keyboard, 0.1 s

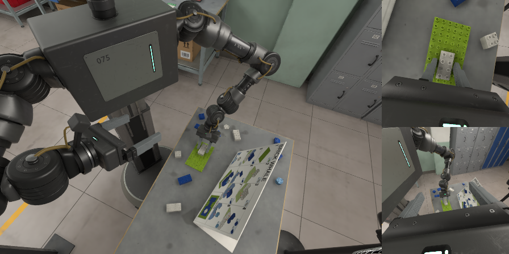R -116 386 265, 63 31 71, 77 -22 -60, 110. L 88 888 485, -21 89 -40, -88 0 47, 40. Base. Camera 1715, 2 82 57, 100 -3 0

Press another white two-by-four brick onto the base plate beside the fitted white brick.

L> r4
